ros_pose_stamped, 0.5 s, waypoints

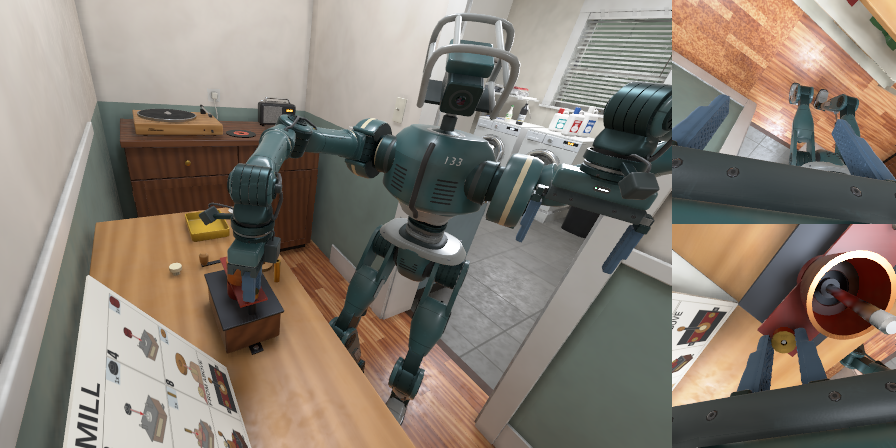R 610 -118 135, 0 -1 -100, -86 -51 0, 25. L 357 312 316, 0 0 -100, 0 -100 0, 110. Base. Camera 912 221 529, -76 -45 -47, -56 82 13
right_pose: {position: {x: 0.6100, y: -0.1182, z: 0.1350}, orientation: {x: 0.869, y: -0.494, z: 0.004, w: 0.002}}
right_gripper: {position: 0.0245}
left_pose: {position: {x: 0.3565, y: 0.3120, z: 0.3162}, orientation: {x: 1.000, y: 0.000, z: 0.000, w: 0.000}}
left_gripper: {position: 0.1100}
base: {forward: 0.0000, left: 0.0000, turn_left: 0.000}

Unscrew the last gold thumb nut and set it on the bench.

right_pose: {position: {x: 0.6101, y: -0.1182, z: 0.1339}, orientation: {x: 0.998, y: 0.060, z: -0.002, w: 0.006}}
right_gripper: {position: 0.0137}
left_pose: {position: {x: 0.3570, y: 0.3121, z: 0.3161}, orientation: {x: 1.000, y: 0.000, z: 0.000, w: 0.000}}
base: {forward: -0.0001, left: -0.0001, turn_left: 0.000}
